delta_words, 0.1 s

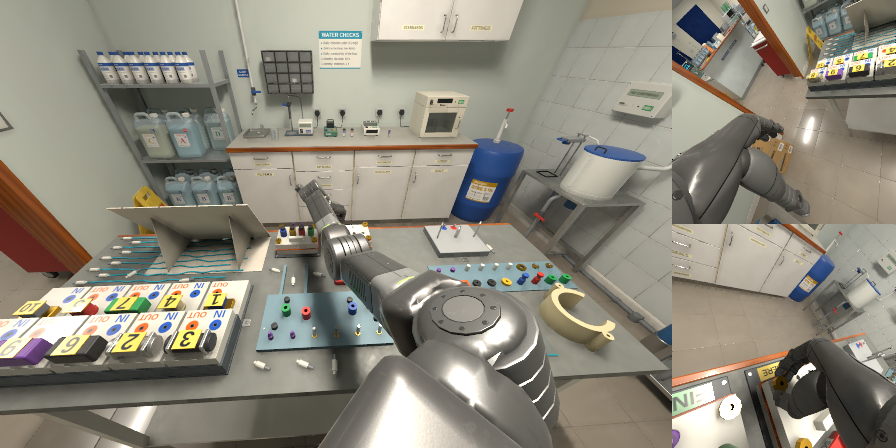R -14 566 734, 0 100 0, 71 0 71, 15, tips 12 32 124, 24 62 125, 7 62 125, -10 40 59, -21 40 54. L -549 156 -295, 0 100 0, 75 0 -67, 96, tips 15 12 123, 21 -106 124, 4 -106 125, -13 -107 122, -28 -104 102. Base. Head -48 38. Camera 641, 0 61 79, 100 0 0

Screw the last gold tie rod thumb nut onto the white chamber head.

R away 1 ccw 16 open 2t500499500i500501500m500501500r500500502l501500500 L away 1 B500500500
